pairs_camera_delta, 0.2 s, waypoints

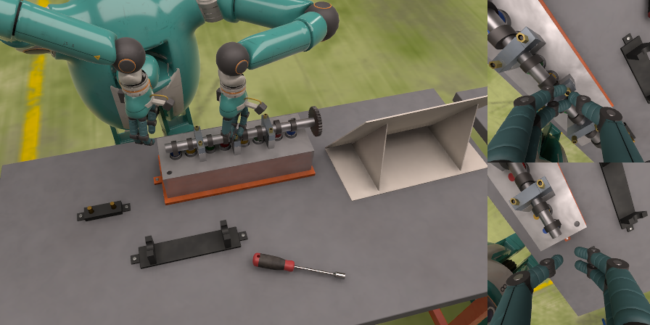R -232 -71 1053, 1 62 78, -21 77 -61, 16, tips 0 -17 145, 12 17 147, -12 17 147. L -26 -76 1107, -1 62 78, -45 70 -56, 0, tips 0 8 145, 12 -11 147, -12 -3 144. Base. Camera 991, -1 -62 -78

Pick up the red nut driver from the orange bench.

R: position x=+0 y=+0 z=+0 rotation rx=+0.1 ry=+0.3 rz=+0.4 grip=+1 thumb thumb_x=+0 thumb_y=+0 thumb_z=+0 index index_x=+0 index_y=+0 index_z=+0 middle middle_x=+0 middle_y=-1 middle_z=+0 | L: position x=+2 y=-2 z=+3 rotation rx=+0.3 ry=+17.9 rz=+22.5 thumb thumb_x=+0 thumb_y=-9 thumb_z=-4 index index_x=+0 index_y=+6 index_z=-2 middle middle_x=+0 middle_y=+0 middle_z=+0 | base forward=+0 left=+0 turn_left=+0.0
